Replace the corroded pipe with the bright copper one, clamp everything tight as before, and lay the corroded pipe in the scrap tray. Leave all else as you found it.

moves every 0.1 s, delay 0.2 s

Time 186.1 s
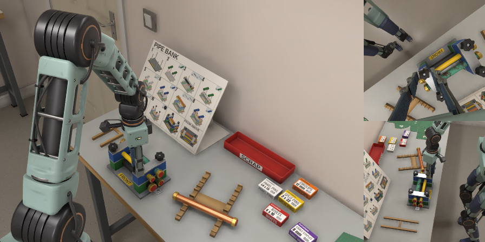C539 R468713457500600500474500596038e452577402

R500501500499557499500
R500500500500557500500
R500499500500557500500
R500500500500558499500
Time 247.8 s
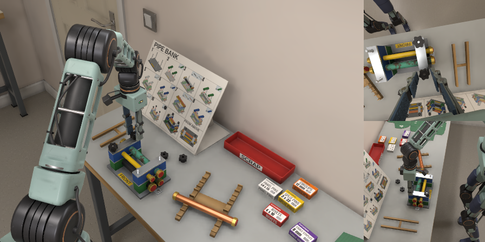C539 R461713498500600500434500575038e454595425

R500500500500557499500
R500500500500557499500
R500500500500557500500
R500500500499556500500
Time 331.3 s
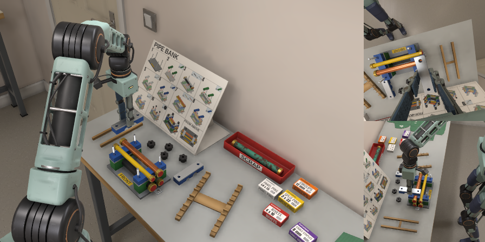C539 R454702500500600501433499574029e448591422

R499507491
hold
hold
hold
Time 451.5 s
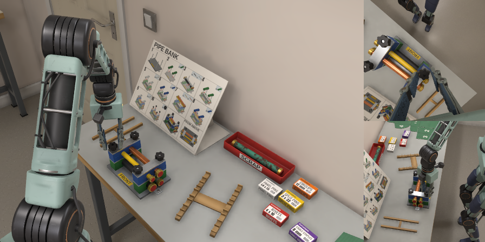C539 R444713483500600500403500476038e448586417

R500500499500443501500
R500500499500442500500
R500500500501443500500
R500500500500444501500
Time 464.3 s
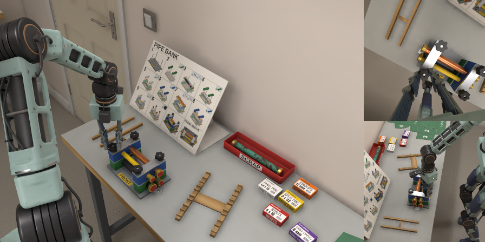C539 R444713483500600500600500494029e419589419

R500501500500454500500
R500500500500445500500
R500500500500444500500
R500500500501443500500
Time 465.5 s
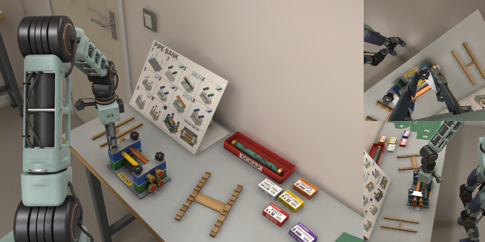C539 R444713483500600500454500589038e437586417

R500500500500444501500
R500500500500444501500
R500500500500445500500
R500501500500444500500
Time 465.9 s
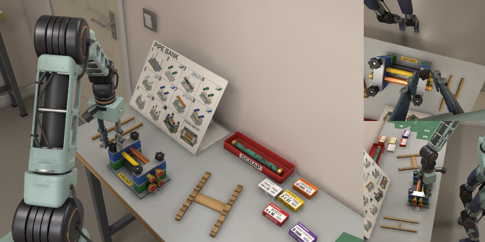C539 R444713483500600500403500523038e445586417

R500501500500443501500
R500500500500444501500
R500500500501444500500
R500500500501444500500
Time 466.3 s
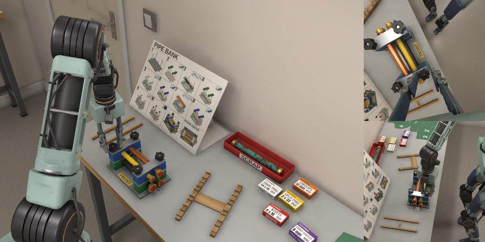C539 R444714483500600500419500441038e452587417

R500500499500444500500
R500500500500444500500
R500500500500444500500
R500500500500444501500
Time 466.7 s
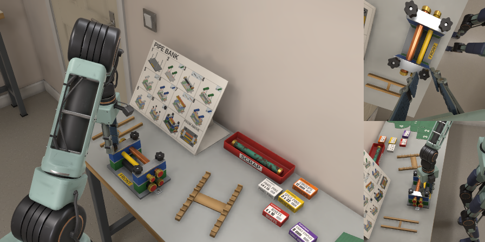C539 R444714483500600500492500400038e460589417

R500500500500443501500
R501500500500444500500
R500500500500448500500
R500501500500468500500
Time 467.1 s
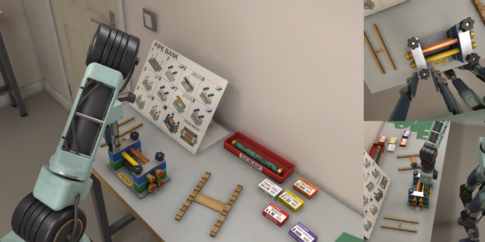C539 R444714483500600500570500429038e468592416

hold
hold
hold
R500500500500502500483
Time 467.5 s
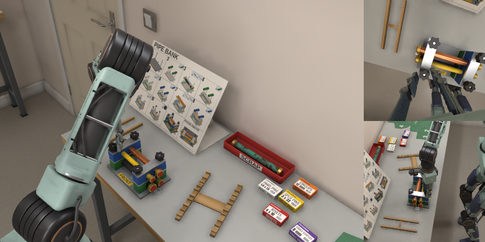C539 R444714483500600500596500471038e473595417

R500500500500507500500
R500500500500526500500
R500500500500546500500
R500500500500555500500
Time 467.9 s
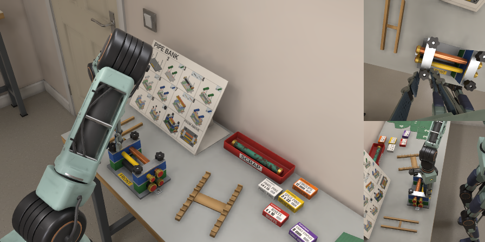C539 R444714483500600500594500467030e473595417

R500500500500557500500
R500500500500557500500
R500500500499555499500
R500500500499556499500
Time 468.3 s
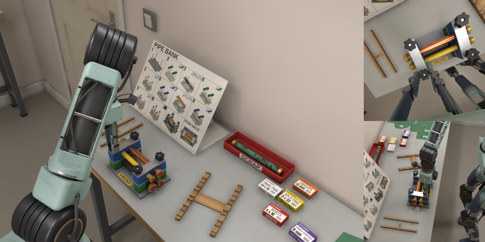C539 R444714483500600500554500416029e465591416

R500500500499556500500
R500500500499555500500
R500500500499556499500
R499500500499556499500
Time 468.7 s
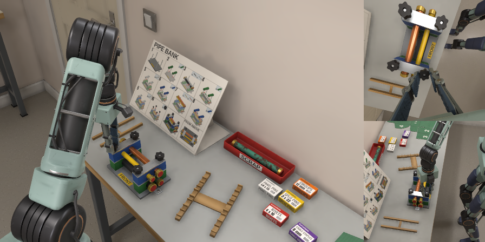C539 R444714483500600500462500407029e457588417

R500500500499556500500
R500500500500556500500
R500500500500556500500
R500500500500557500500
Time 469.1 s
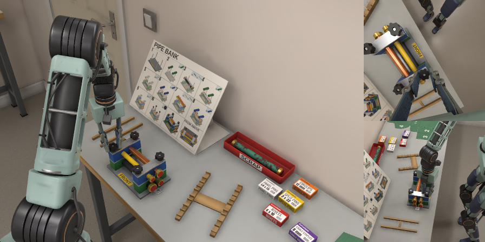C539 R444714483500600500406500467029e449586417

R500500500499556500500
R500500500499556500500
R500500500500557499500
R500500500500555499500
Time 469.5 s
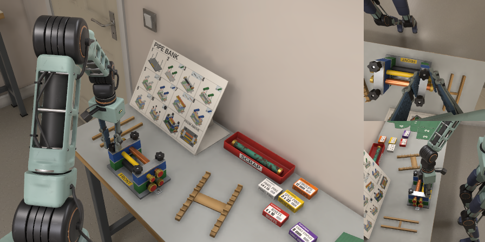C539 R444714483500600500413500549029e442586417

R500500500500555499500
R500500500499556499500
R500500500499556499500
R500500500499556499500
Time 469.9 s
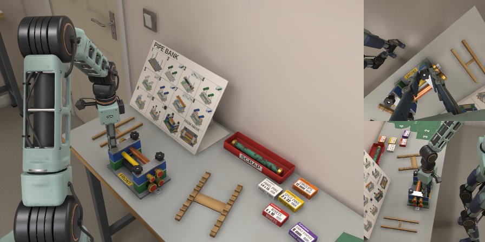C539 R444714483500600501480499598029e435586418

R500500500499556500500
R500499500499556500500
R500499500499555500500
R500499500499546500500
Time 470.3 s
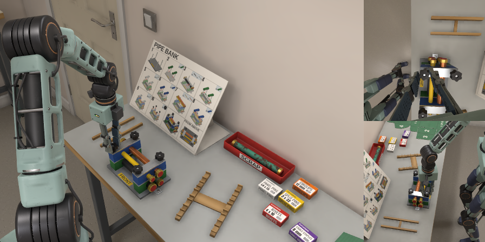C539 R444714483500600501560500580029e428587418

R500499500499534500500
R500499500500519500500
R500499500500507500500
hold
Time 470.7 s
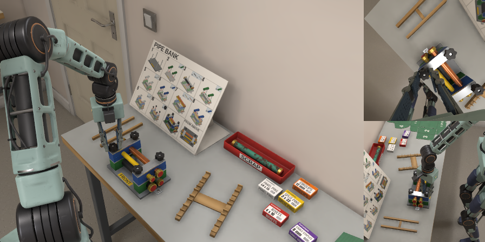C539 R444714483500600500597500523030e422588419

hold
hold
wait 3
R500499499500512500500
R500499499500521500500
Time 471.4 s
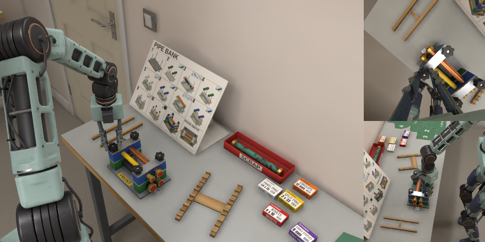C539 R444714483500600500599500517029e421589419

R500499500500516500500
R500499500
R500499500500502500500
R500499500500502500490
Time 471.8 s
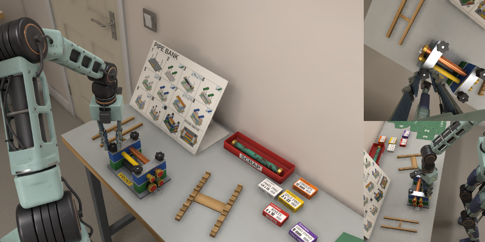C539 R444714483500600500600500498029e419589419

hold
hold
R500499500500501500540
R500499500500501500540
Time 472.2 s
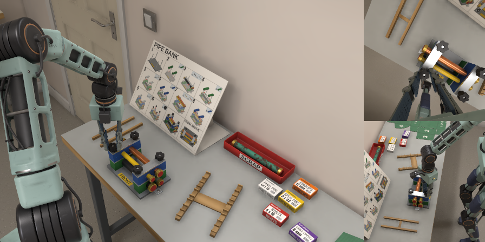C539 R444714483500600500600500497029e419589419

R500499500500501500538
R500500500
hold
hold
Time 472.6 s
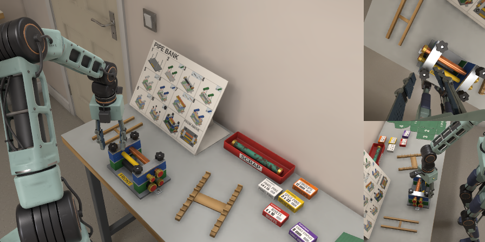C539 R444713483500600500600500496063e419589419

R500498500
R500483500
R500467503
R501458512
